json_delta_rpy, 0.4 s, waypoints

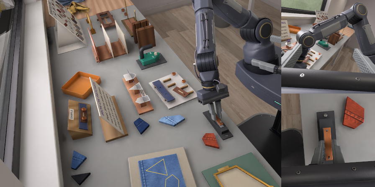R 480 -1 44, 9 40 -91, 98 -21 0, 14. L 345 54 318, 22 -97 -7, -94 -23 24, 110. Camera 1012 494 826, -31 -68 -66, -85 51 -13

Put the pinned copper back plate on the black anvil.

{"right": {"position": {"x": -1.9, "y": 1.9, "z": -12.2}, "rotation": {"roll": 0.0, "pitch": 0.1, "yaw": 0.0}, "grip": 0.11}, "left": {"position": {"x": 0.3, "y": -0.2, "z": -0.1}}}
